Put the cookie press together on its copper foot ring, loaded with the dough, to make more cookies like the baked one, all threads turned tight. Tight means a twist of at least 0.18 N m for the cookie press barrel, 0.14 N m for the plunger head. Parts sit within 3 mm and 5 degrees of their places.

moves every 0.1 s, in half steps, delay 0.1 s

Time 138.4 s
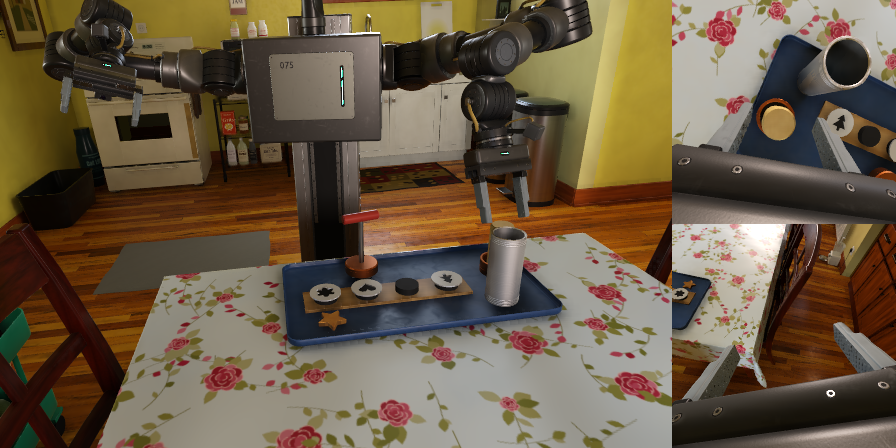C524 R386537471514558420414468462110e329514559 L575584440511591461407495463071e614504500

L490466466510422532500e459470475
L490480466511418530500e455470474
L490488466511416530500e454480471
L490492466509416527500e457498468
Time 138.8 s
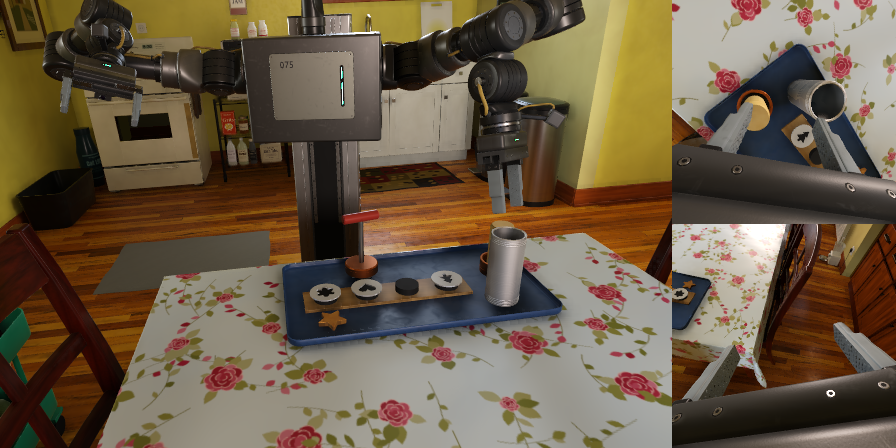C524 R386537471514558420414467462110e329514559 L573578433509596474441484421071e607498496

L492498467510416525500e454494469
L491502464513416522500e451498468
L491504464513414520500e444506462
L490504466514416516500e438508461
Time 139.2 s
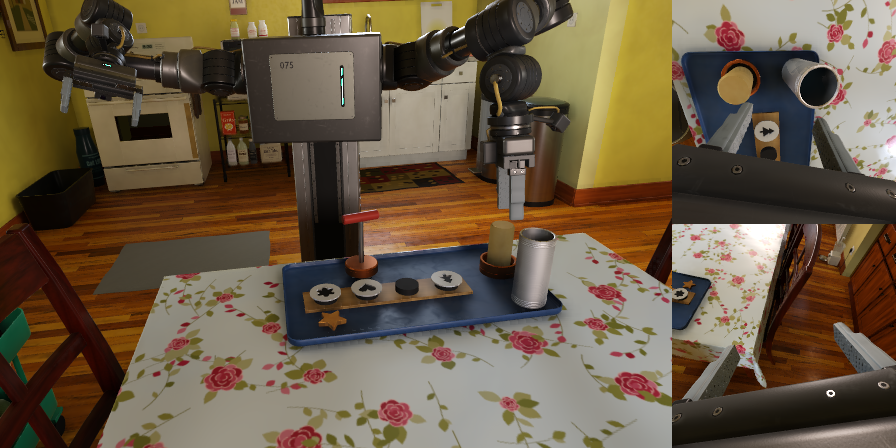C524 R386537471514558420414467462110e329514559 L571578427504599486497486401071e598497490

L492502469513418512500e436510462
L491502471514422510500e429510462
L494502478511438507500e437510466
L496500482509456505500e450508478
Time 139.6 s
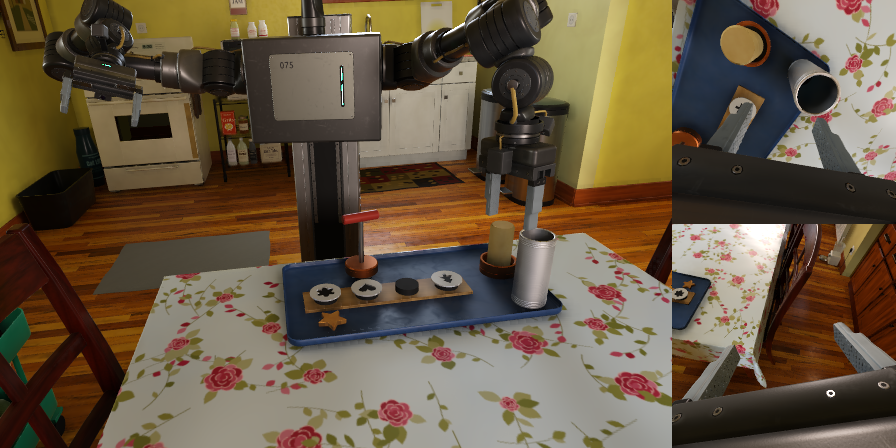C524 R386537471514558420414467462110e329514559 L569578421501600497550497414071e585499483

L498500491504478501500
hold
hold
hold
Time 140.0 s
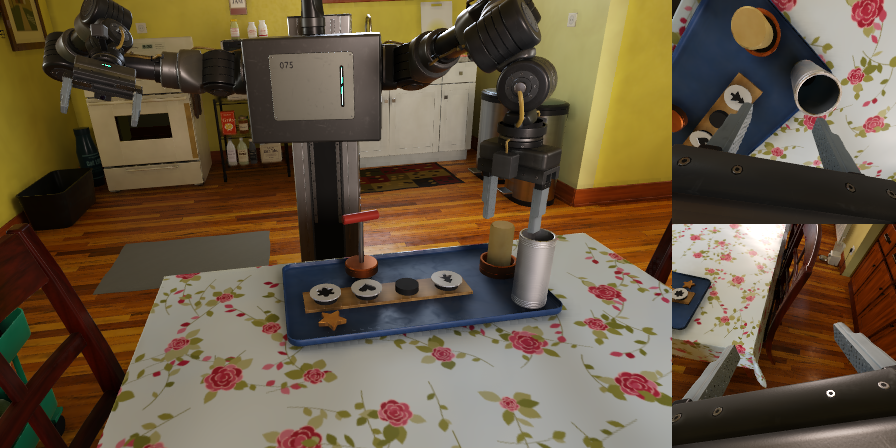C524 R386537471514558420414468462110e329514559 L568578419500600500562500422071e578500480

hold
L513500497
L528500495500502500500
L543500493500504500500
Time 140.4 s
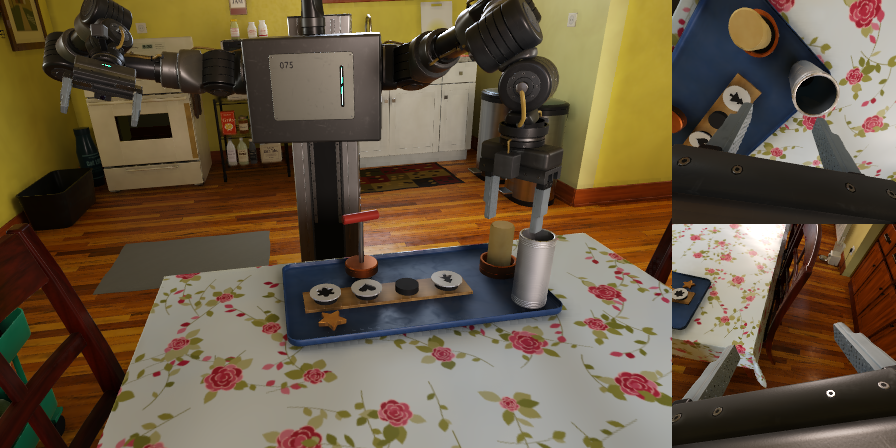C524 R386537471514558420413468462110e329514559 L570578419500600500562500421071e578500480

L548500492500506500500
L541500492
L530500496
L515498498
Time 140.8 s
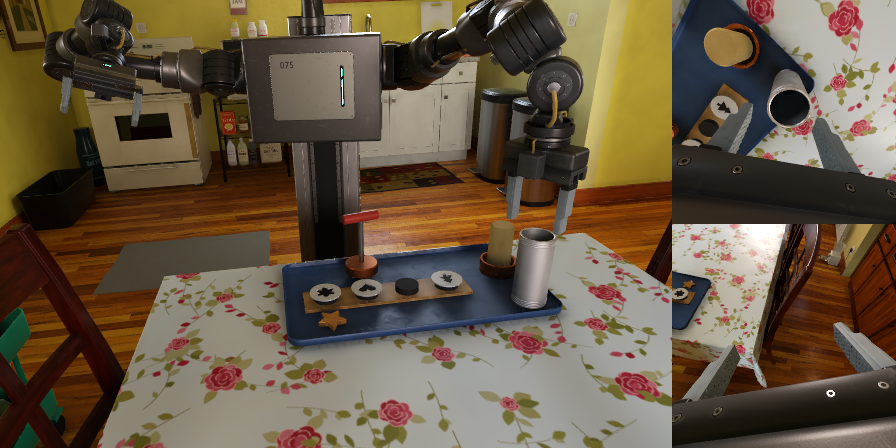C524 R386537471514558420414468462110e329514559 L578578417500600500560500420071e578502479

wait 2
L500500500
hold
L500510500
L500526500
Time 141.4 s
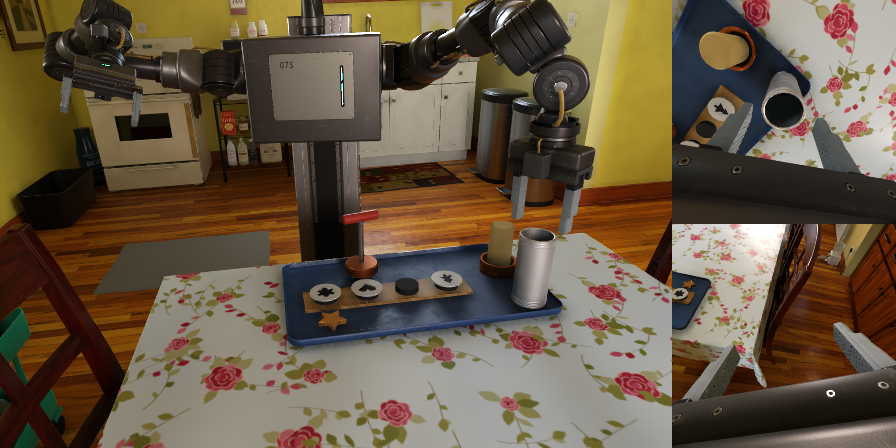C524 R386537471514558420413468462110e329514559 L579578417500600500560500420071e578502479

L500550500
L500570500
L500580500
L502578501
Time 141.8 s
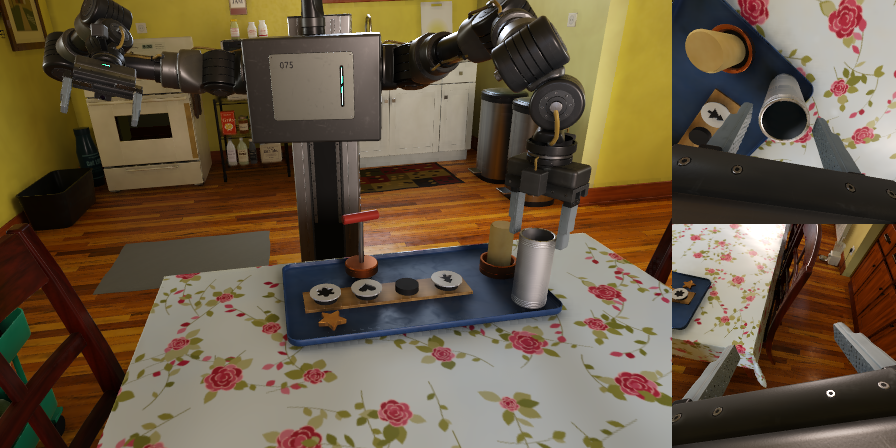C524 R386537471514558420414468462110e329514559 L579587417500600500560500420071e580507479

L500564500500502500500
L500546500
L500526500
hold
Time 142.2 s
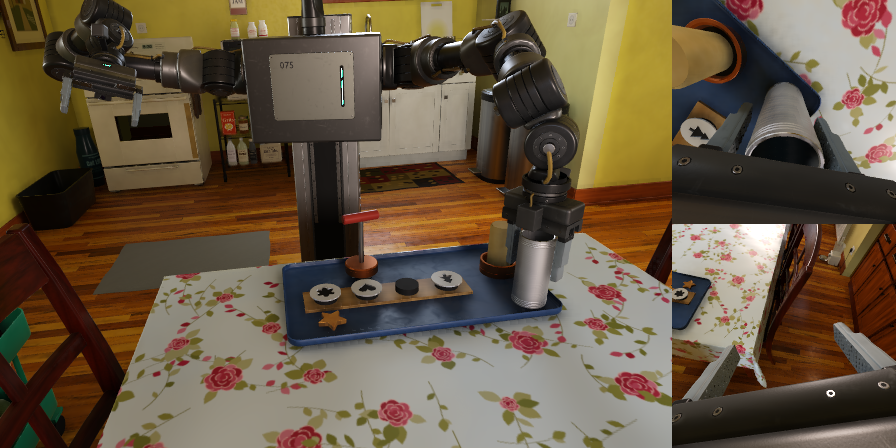C524 R386537471514558420414468462110e329514559 L579600417500600500559500419071e581515477

hold
hold
L500500500500500500474
L500500500
hold
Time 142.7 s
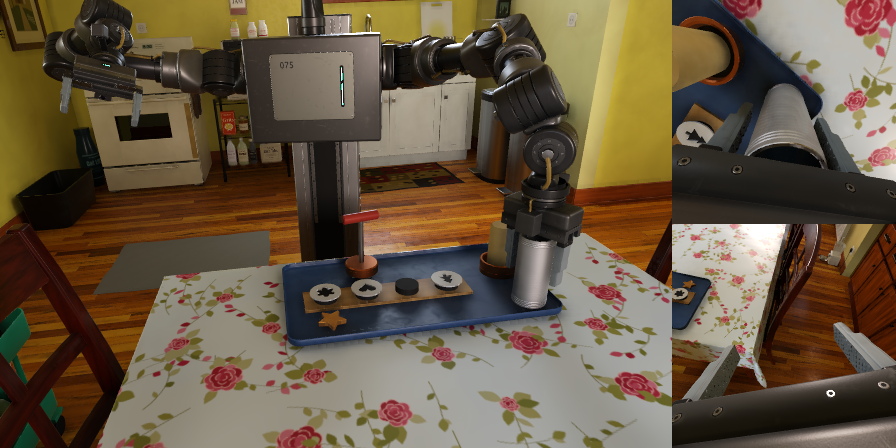C524 R386537471514558420414468462110e329514559 L579601417500600500559500419071e582516477

hold
hold
hold
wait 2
L500484500500492500500
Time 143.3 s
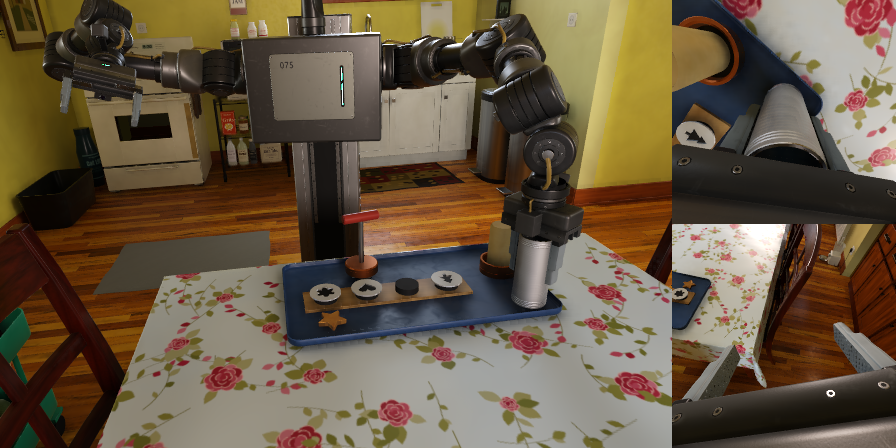C524 R386537471514558420414468462110e329514559 L579602417500600500559500419055e582516477

L500466500500484500500
L500442500500472500500
L499424502500464500500
L499408502500454500500e488448507
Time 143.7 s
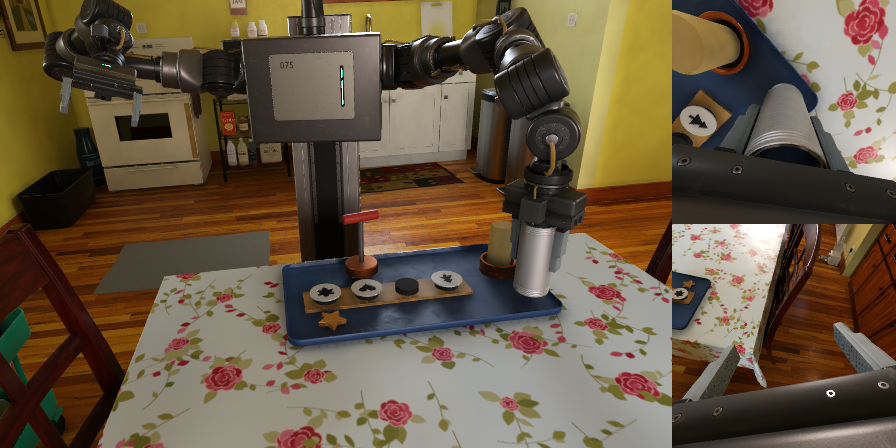C524 R386537471514558420414468462110e329514559 L579594417500600500569500428055e581513478

L498400508500446500500e490434514
L494404529500428500500e519424530
L487422555500416500500e548424546
L485454579500410500500e577438560
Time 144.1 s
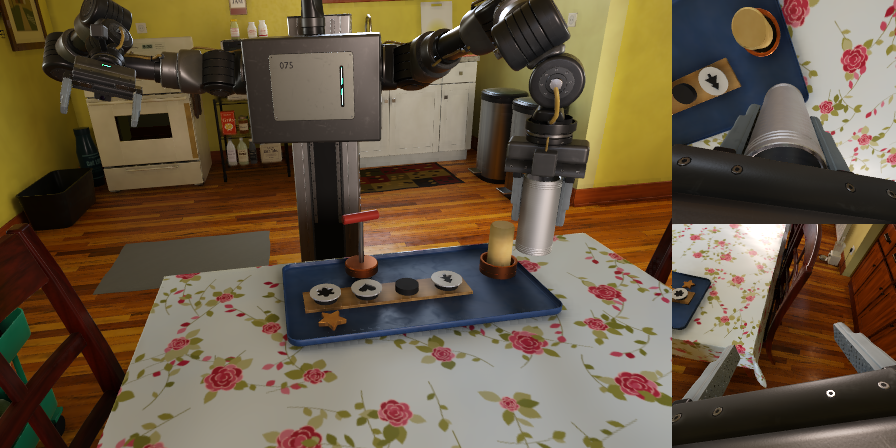C524 R386537471514558420413468462110e329515559 L578576420500600500593500463055e581501481

L484486591502414501500e581458561
L483506587501426502500e575480553
L485512573501442502500
L488512553502458501500
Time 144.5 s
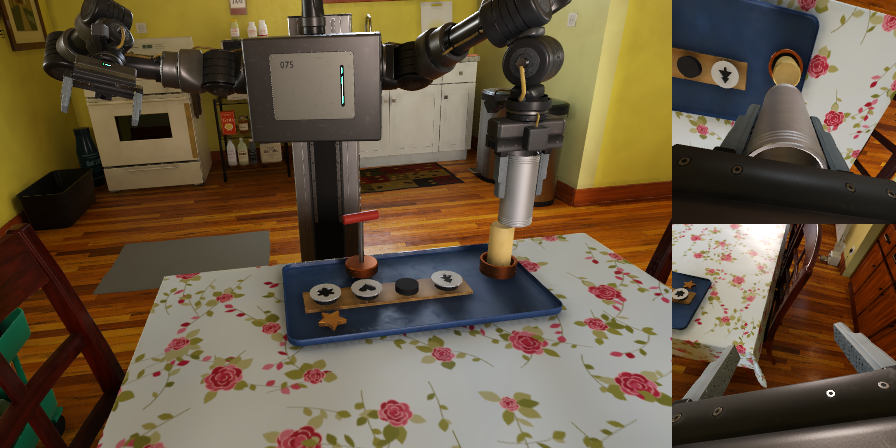C524 R386537471514558420414467462110e329514559 L576573437500600500599500516055e596492492

L491506535500472500500
L495504517500486500500
hold
hold
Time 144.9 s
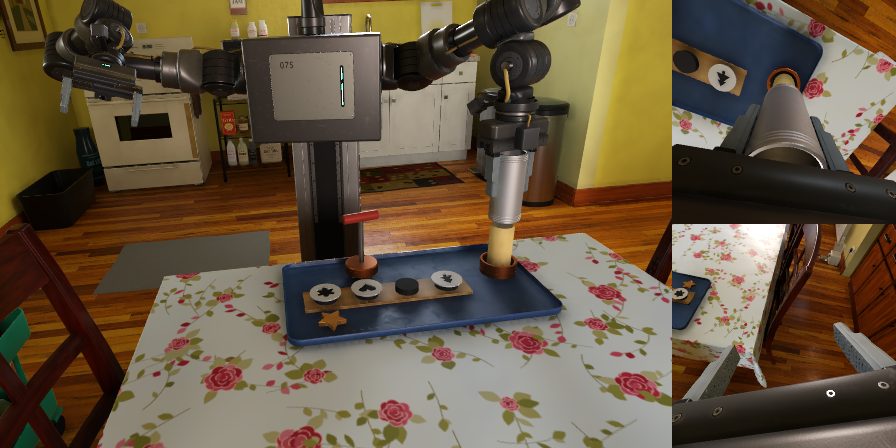C524 R386537471514558420414468462110e329514559 L574574443500600500594500533055e603493496

hold
L498506499500486500500
L498516501500476500500
L499538502500478500500
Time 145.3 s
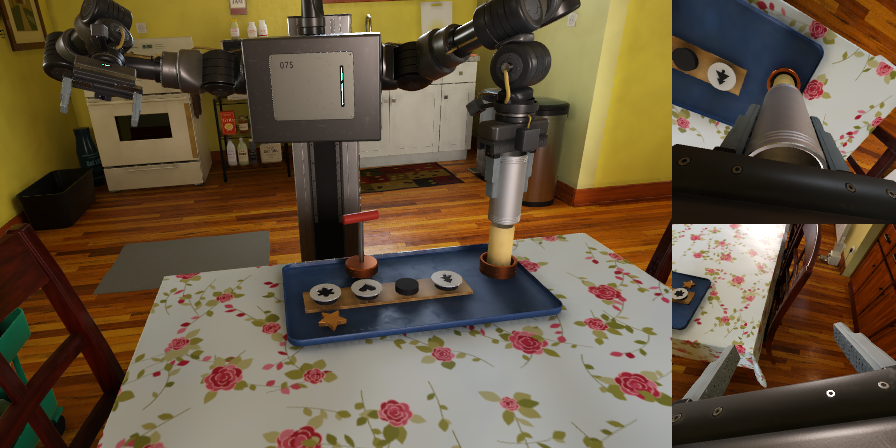C524 R386537471514558420414468462110e329514559 L574575443500600500593500538055e603493495

L500558500500488500500
L502574501
L500574500e505536489
L500560500e503530490
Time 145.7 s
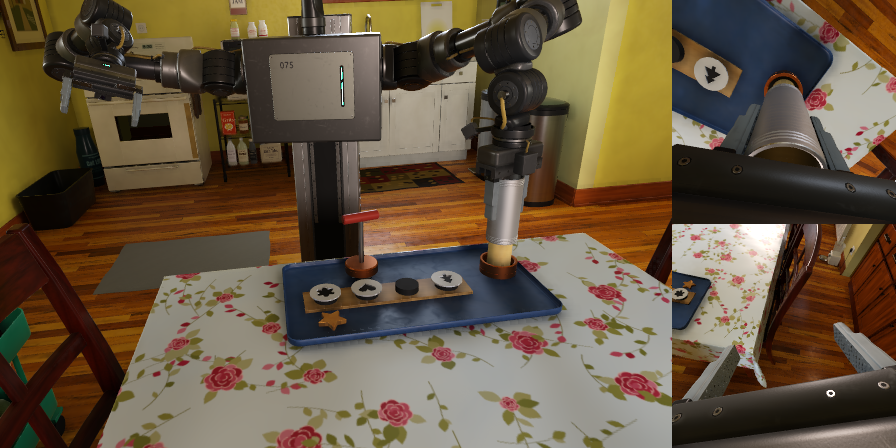C524 R386537471514558420414468462110e329514559 L574587443500600500589499545055e604500493

L500544500e502520494
L500530500
L499524502
L499520502
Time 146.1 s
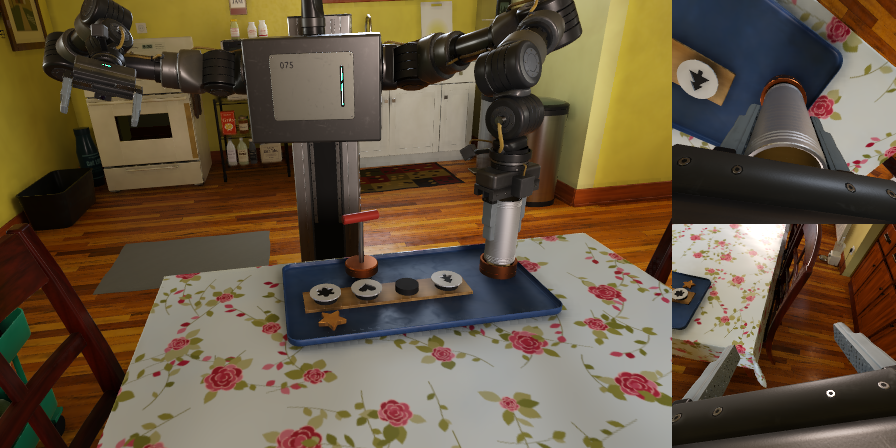C524 R386537471514558420414468462110e329515559 L574595443500600500589500545055e604505492

L500516500
L500510500
hold
hold
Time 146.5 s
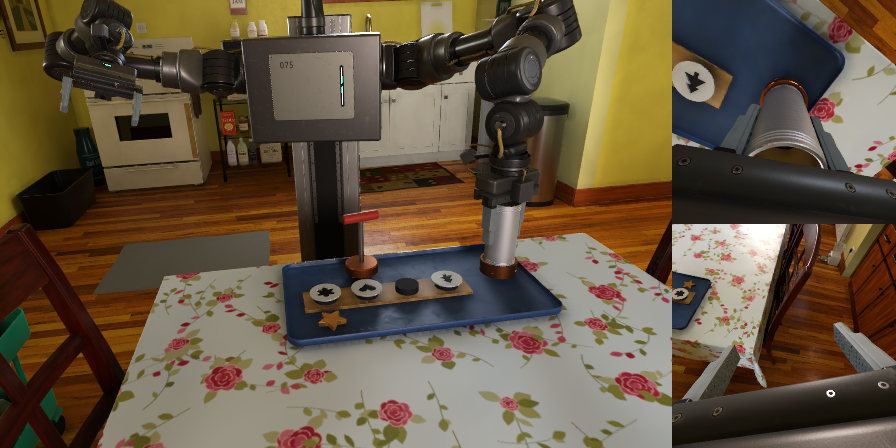C524 R386537471514558420414468462110e329514559 L574597443500600500589500545055e604506491

L500510500500528500500
L500508500500560500500
L500508500500592500500e499504498
L500508500498612499500
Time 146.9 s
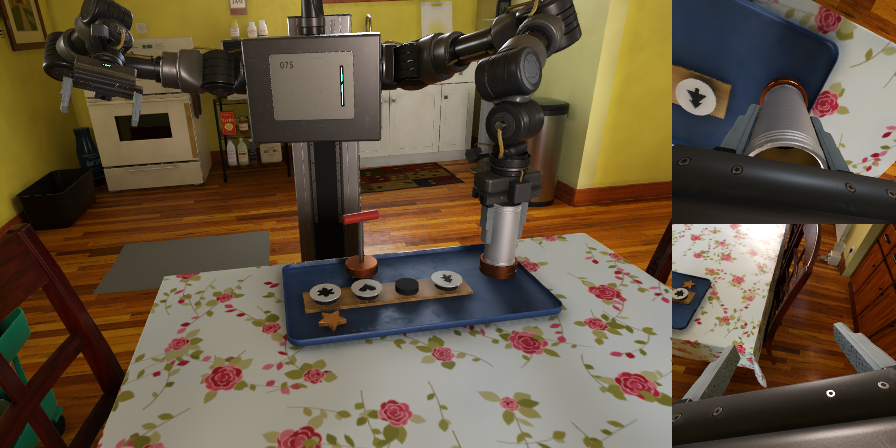C524 R386537471514558420414468462110e329515559 L574597443500600500598500521055e604506491

L498510499498626499500
L498510499500630500500e500502500
L498510499499630502500e500502500
L500510500499628502500e504504501
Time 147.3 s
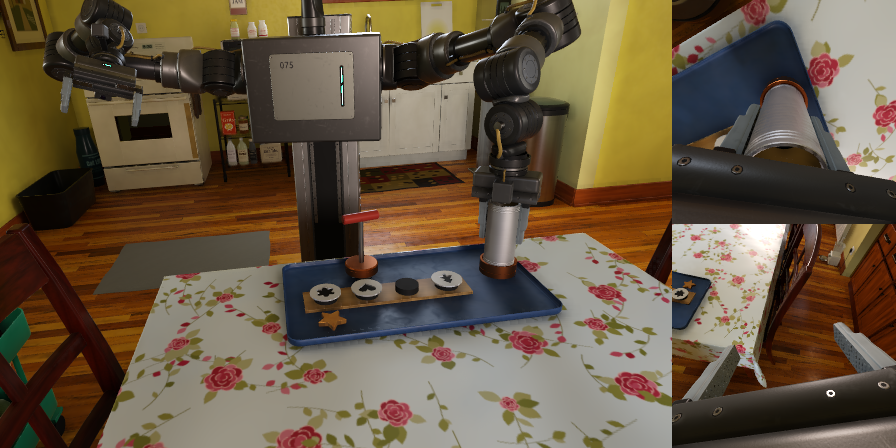C524 R386537471514558420413468462110e329515559 L574597443501600500581500442055e604505491

L500510500499630502500e504504501
L500510500499630502500e501506498
L499510502499630502500e504508501
L498510501499630502500
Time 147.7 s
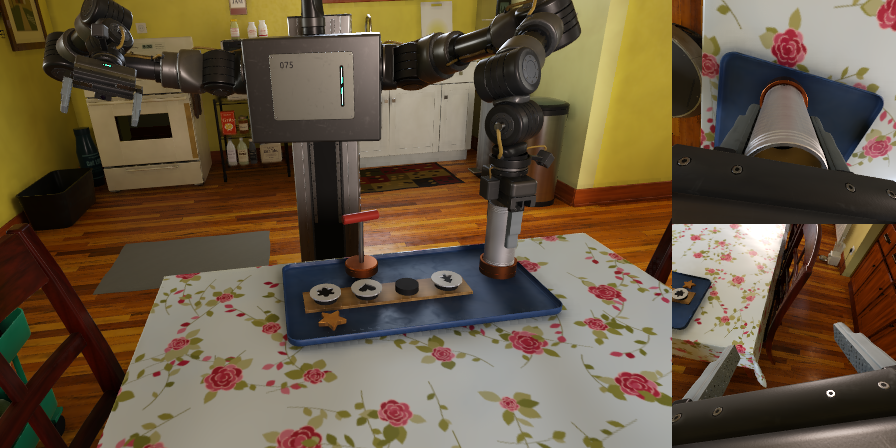C524 R386537471514558420413468462110e329514559 L574597443501600500508500400055e604505491

L499510502499628502500e506508502
L499510502500630500500e502508499
L499510502502630501500e502508499
L499510502502630501500e504506501
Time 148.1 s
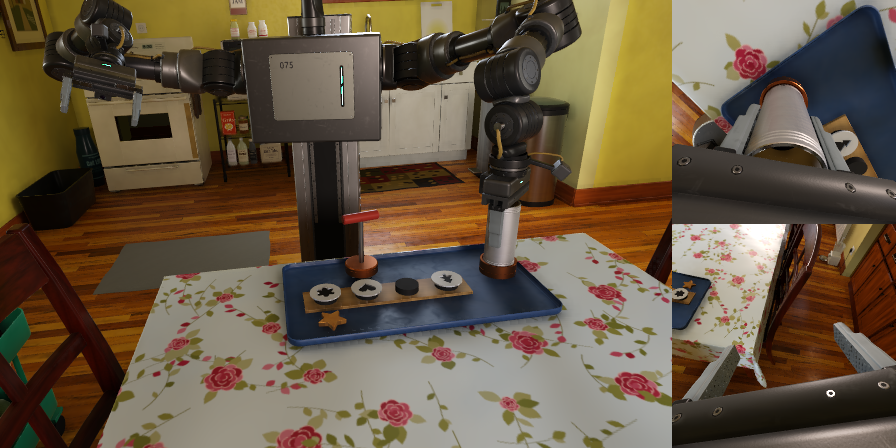C524 R386537471514558420413468462110e329514559 L574597442501600499429500430055e604505491

L499510502502628501500
L499510502502628501500e501508498
L499510502502630501500
L501510502502630501500e504506501
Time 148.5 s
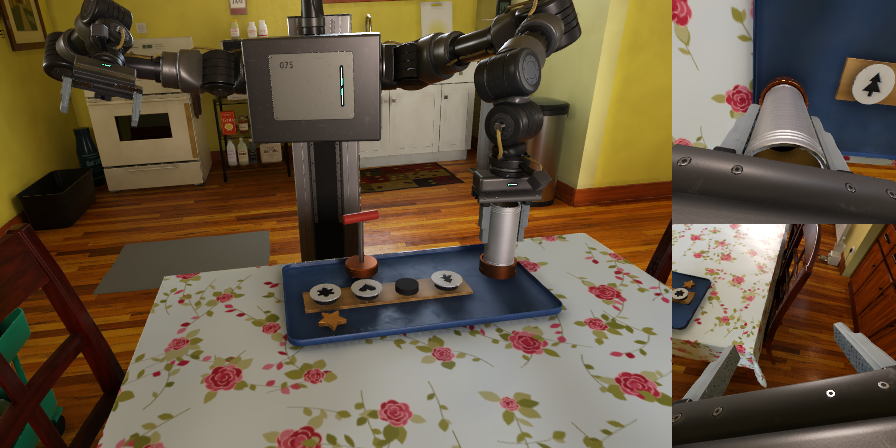C524 R386537471514558420413468462110e329514559 L574597442500600499400500508055e604505491

L501510502500630500500e501506498
L501510502500628500500
L501510502501628498500e499504498
L501510502501630498500e497502497
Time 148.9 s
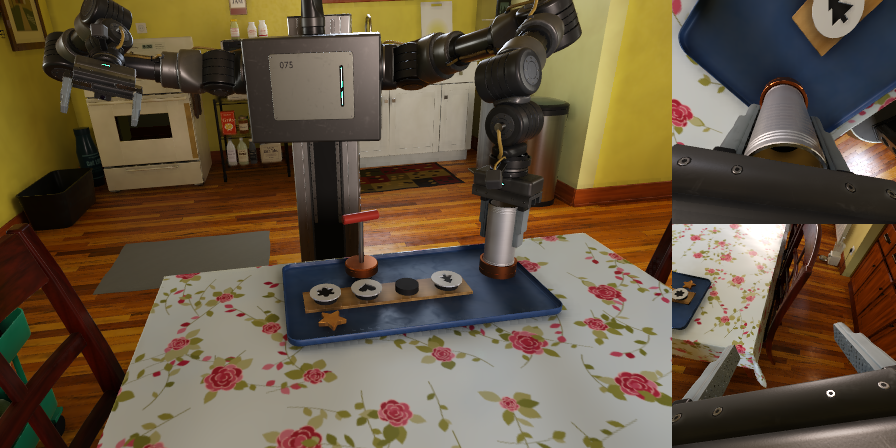C524 R386537471514558420413468462110e329514559 L574597443500600500442500582055e604505491

L501510502500630500500e501508498
L501510502500626500500e501506498
L502510501501614498500
L502510501500598500500
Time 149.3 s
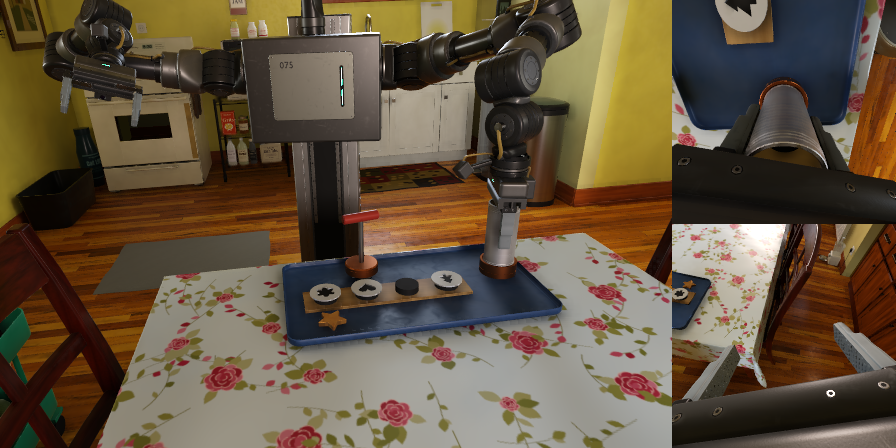C524 R386537471514558420413468462110e329514559 L574598443500600500524500597055e604505491

L502508501500568500500
L502510501501540498510
L502510501500520500500
hold
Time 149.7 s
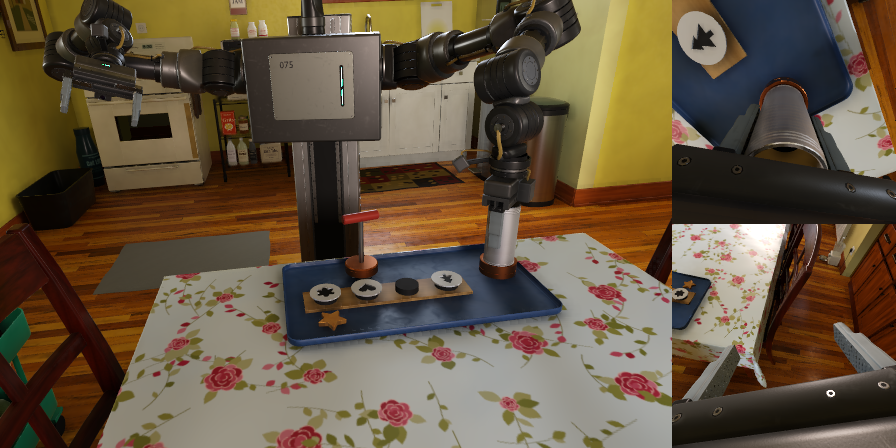C524 R386537471514558420413468462110e329514559 L574598443500600501561500579063e603504491

hold
L500496500498494499500
L500492500498466499500
L500490500500434500500
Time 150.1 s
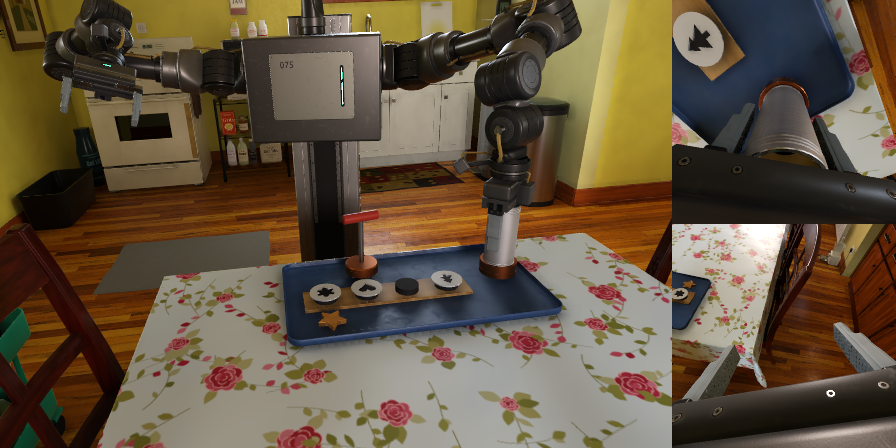C524 R386537471514558420413468462110e329514559 L574599443500600500560500580065e604505491

L500494500500402500500
L500498500500384500500
L500500500500372500500
L500500500500372500500e504516499
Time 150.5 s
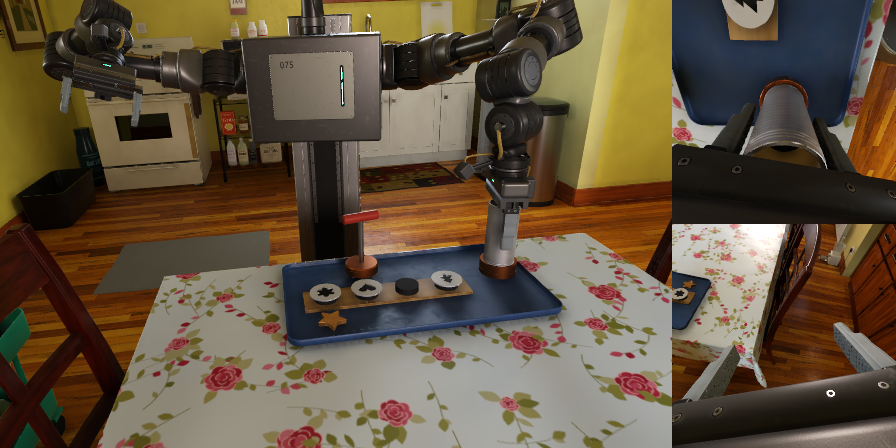C524 R386537471514558420414468462110e329514559 L574598443500600500496500600065e605507491

L499500502500372500500
L499500502500372500500e504508501
L502500501500372500500e498498499
L500500500500372500500
